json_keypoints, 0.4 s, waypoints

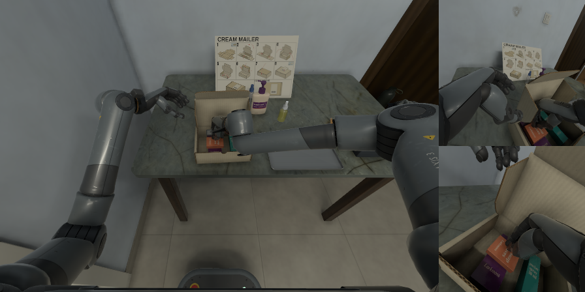R 621 17 801, 5 19 -98, 97 24 10, 0, tips 16 45 122, 24 51 125, 6 47 121, -13 48 118. L 639 134 935, 3 -77 -64, -99 8 -15, 49, tips 17 -14 124, 27 -80 125, 6 -80 124, -16 -81 121. Base. Head 0 50. Camera 123 0 1333, 65 0 -76, 0 -100 0
{"right": {"points": [614.9, -5.7, 919.0, 611.2, 14.4, 800.4, 630.6, 19.2, 802.3], "thumb": [16.2, 45.0, 121.7], "index": [23.8, 51.2, 124.5], "middle": [5.6, 46.8, 121.3], "ring": [-12.7, 47.9, 118.5]}, "left": {"points": [634.6, 226.4, 1011.6, 604.6, 136.9, 929.9, 672.8, 131.5, 940.0], "thumb": [16.8, -14.0, 123.7], "index": [26.5, -79.5, 124.6], "middle": [5.6, -79.8, 124.1], "ring": [-15.6, -80.7, 120.8]}, "base": [0.0, 0.0, 0.000], "head": [0.002, 0.871]}

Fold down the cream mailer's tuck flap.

{"right": {"points": [625.5, -8.6, 899.6, 608.4, 12.1, 782.1, 628.7, 17.1, 781.9], "thumb": [22.5, 75.6, 103.2], "index": [21.8, 29.6, 113.3], "middle": [5.6, 41.0, 119.5], "ring": [-13.5, 52.0, 121.2]}, "left": {"points": [668.3, 202.8, 1083.4, 636.7, 140.8, 979.6, 705.6, 134.4, 985.8], "thumb": [16.9, -13.6, 123.8], "index": [26.5, -79.9, 124.6], "middle": [5.6, -80.3, 123.9], "ring": [-15.8, -80.1, 120.8]}, "head": [0.002, 0.854]}
